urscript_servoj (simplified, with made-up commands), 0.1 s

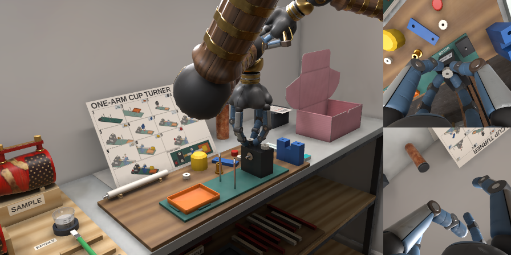R joints 83 52 -103 133 22 -61 38, 679 -242 389, 79 21 -58, 56 15 82, 18, tips 0 34 121, 71 16 184, 0 72 179, -77 0 179. L joints 17 34 -77 93 33 -100 163, 540 -86 127, 0 1 -100, 16 -99 -1, 25, tips 0 21 179, 22 0 179, 0 -24 179, -23 0 179. Torso joints 564. Base. Camera -145 686 515, 74 -59 -32, -63 -77 -5
right: servoj([1.4474, 0.9121, -1.7992, 2.3201, 0.3837, -1.0640, 0.6547])
right: rq_move(231)
right: set_thumb([0.000, 0.034, 0.121])
right: set_index([0.071, 0.016, 0.184])
right: set_middle([0.000, 0.072, 0.179])
right: set_ring([-0.077, 0.000, 0.179])
left: servoj([0.2896, 0.5862, -1.3426, 1.6277, 0.5707, -1.7487, 2.8485])
left: rq_move(222)
left: set_thumb([0.000, 0.021, 0.179])
left: set_index([0.022, 0.000, 0.179])
left: set_middle([0.000, -0.024, 0.179])
left: set_ring([-0.023, 0.000, 0.179])
set_torso([0.564])
set_base([0.000, 0.000, 0.0000])

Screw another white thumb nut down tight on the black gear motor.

right: servoj([1.4462, 0.9124, -1.7980, 2.3201, 0.3845, -1.0649, 0.6550])
right: rq_move(232)
right: set_thumb([0.000, 0.035, 0.121])
right: set_ring([-0.077, -0.001, 0.179])
left: servoj([0.3085, 0.6323, -1.4056, 1.6308, 0.6210, -1.7213, 2.6384])
left: rq_move(234)
left: set_thumb([0.000, 0.016, 0.176])
left: set_index([0.016, 0.000, 0.176])
left: set_middle([0.000, -0.018, 0.176])
left: set_ring([-0.017, 0.000, 0.176])
set_base([0.000, 0.000, -0.0002])
